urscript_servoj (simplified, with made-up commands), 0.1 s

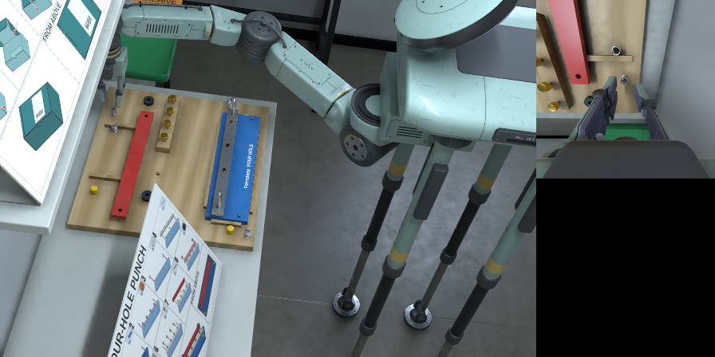R joints 40 102 -87 58 99 -99 -72, 864 -121 911, 0 0 -100, 100 1 0, 28. Torso joints 599. Base. Camera 483 1234 2311, -2 -64 -77, -99 -9 10
servoj([0.7042, 1.7885, -1.5255, 1.0097, 1.7333, -1.7245, -1.2593])
rq_move(196)
set_torso([0.599])
set_base([0.000, 0.000, 0.0000])

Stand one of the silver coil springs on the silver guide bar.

servoj([0.7104, 1.7802, -1.5270, 1.0243, 1.7280, -1.7154, -1.2526])
set_base([0.000, 0.000, 0.0001])
